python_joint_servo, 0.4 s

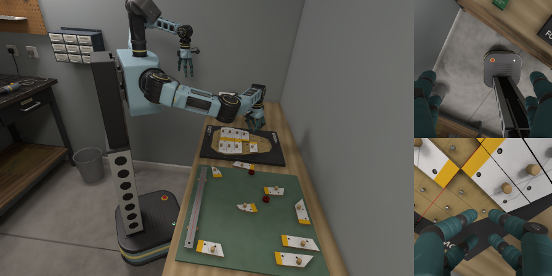R joints 74 32 -77 70 -107 81 112, 602 -191 82, 14 4 -99, -25 97 0, 12, tips 19 -14 131, 19 14 131, -19 14 131, -19 -14 131. L joints -10 128 32 129 -50 80 -41, 342 229 293, 0 0 -100, 0 -100 0, 112, tips 19 66 131, 19 -66 131, -19 -66 131, -19 66 131. Torso joints 746. Base. Camera -98 -1049 678, 36 76 -54, 91 -40 5
right.servo_j([1.294, 0.562, -1.351, 1.223, -1.866, 1.421, 1.958])
right.gripper.move(0.012)
right.move_thumb(0.019, -0.014, 0.131)
right.move_index(0.019, 0.014, 0.131)
right.move_middle(-0.019, 0.014, 0.131)
right.move_ring(-0.019, -0.014, 0.131)
left.servo_j([-0.170, 2.233, 0.554, 2.243, -0.866, 1.399, -0.713])
left.gripper.move(0.112)
left.move_thumb(0.019, 0.066, 0.131)
left.move_index(0.019, -0.066, 0.131)
left.move_middle(-0.019, -0.066, 0.131)
left.move_ring(-0.019, 0.066, 0.131)
torso.move(0.746)
base.move(0.000, 0.000, 0.000)

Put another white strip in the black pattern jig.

right.servo_j([1.290, 0.730, -1.323, 1.433, -1.826, 1.421, 1.817])
right.gripper.move(0.032)
right.move_thumb(0.019, -0.024, 0.131)
right.move_index(0.019, 0.024, 0.131)
right.move_middle(-0.019, 0.025, 0.131)
right.move_ring(-0.019, -0.025, 0.131)
left.servo_j([-0.169, 2.234, 0.556, 2.244, -0.865, 1.399, -0.711])
